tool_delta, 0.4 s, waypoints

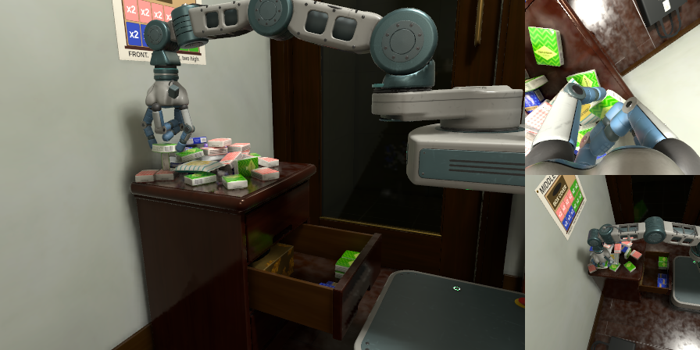R -243 125 927, -4 100 1, -93 -4 37, 59, tips 0 -28 159, -23 0 97, 0 50 158, 15 0 129. Base. Camera 793, -1 23 97, 100 4 0

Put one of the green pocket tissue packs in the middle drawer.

R500500500500500500497t500501500i499500501m500498500r503500497 B500500500
